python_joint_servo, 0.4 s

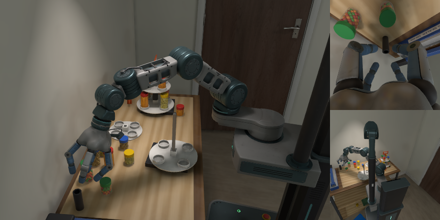R joints 2 -45 46 63 -12 44 -50, 627 458 138, 21 41 -88, -29 89 35, 59, tips 0 -39 157, 39 0 157, 0 39 158, -39 0 157. Torso joints 578. Base. Camera 200 1084 806, 22 -83 -51, -96 -26 2
arm.servo_j([0.029, -0.794, 0.800, 1.096, -0.214, 0.772, -0.873])
arm.gripper.move(0.059)
arm.move_thumb(0.000, -0.039, 0.157)
arm.move_index(0.039, 0.000, 0.157)
arm.move_middle(0.000, 0.039, 0.158)
arm.move_ring(-0.039, 0.000, 0.157)
torso.move(0.578)
base.move(0.000, 0.000, 0.000)

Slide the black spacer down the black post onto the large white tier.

arm.servo_j([-0.062, -0.719, 0.895, 0.987, -0.187, 0.748, -0.883])
arm.move_thumb(0.000, -0.039, 0.158)
arm.move_middle(0.000, 0.040, 0.158)
